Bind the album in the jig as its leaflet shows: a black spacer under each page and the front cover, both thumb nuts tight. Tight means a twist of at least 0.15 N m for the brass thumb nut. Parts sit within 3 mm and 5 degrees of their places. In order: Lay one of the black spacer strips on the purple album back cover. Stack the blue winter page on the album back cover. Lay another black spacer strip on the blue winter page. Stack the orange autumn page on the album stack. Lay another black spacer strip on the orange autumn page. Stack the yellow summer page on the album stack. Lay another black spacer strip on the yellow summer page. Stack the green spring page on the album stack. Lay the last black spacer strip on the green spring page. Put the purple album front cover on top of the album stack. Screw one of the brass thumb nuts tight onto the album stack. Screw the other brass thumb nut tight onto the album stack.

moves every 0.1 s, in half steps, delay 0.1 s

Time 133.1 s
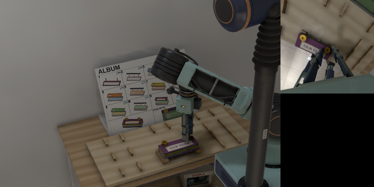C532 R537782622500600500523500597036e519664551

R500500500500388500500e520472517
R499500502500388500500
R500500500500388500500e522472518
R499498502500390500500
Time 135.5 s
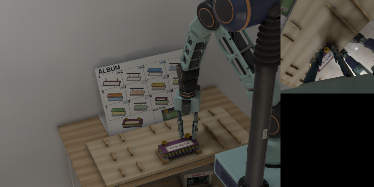C532 R537782622500600500599500486036e556638579

R500500500
hold
hold
hold
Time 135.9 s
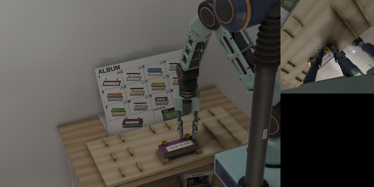C532 R537782622500600500599500488036e556638579

R500500500500500500482
R499500502
hold
R499500502500506500500
R500502500500526500500
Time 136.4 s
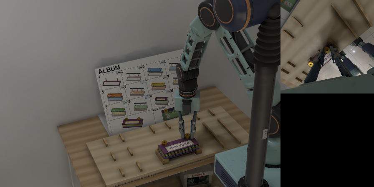C532 R536782622500600500599500487022e556638579

R501502498500552500500e484504488
R501502498500580500494
R501502498500602500500
R501502498500608500500e464512475
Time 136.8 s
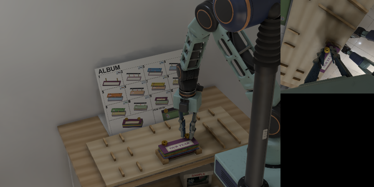C532 R536782622500600500582500443021e552639576

R500502500501610498500
R498502499501610498500
R500502500501612498500
R500502500500610500500e462520474
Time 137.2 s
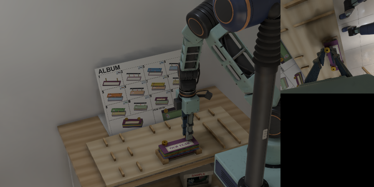C532 R536782622500600500503500400021e544642571

R500502500500610500500
R500502500499610497500
R500502500499610497500e462526474
R500502500501610498500
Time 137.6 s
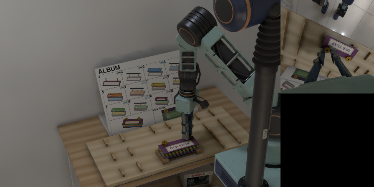C532 R537782622500600500436500423021e536646565

R500502500501612498500e465528473
R500502500500612500500
R500502500500610500500e467530474
R500502500501608498500
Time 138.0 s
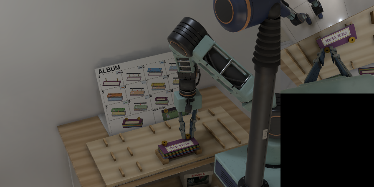C532 R537782622500600500400500497021e529652560

R500502500501612498500
R500502500501610498500e472532477
R501502498500608500500
R501502498500610500500e472534480
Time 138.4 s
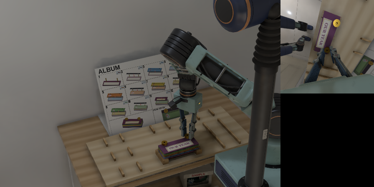C532 R537782622500600500431500572021e524658555

R498502499501610498500
R498502499499612497500
R498502499500612500500e480532483
R500502500500610500500
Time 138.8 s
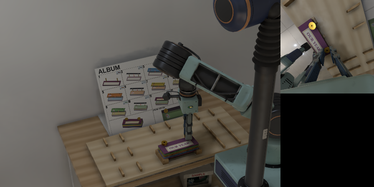C532 R537782622500600500507500600021e519665551

R500502500501608498500
R500502500501588498500e487524487
R500502500500568500500
R500502500500538500500
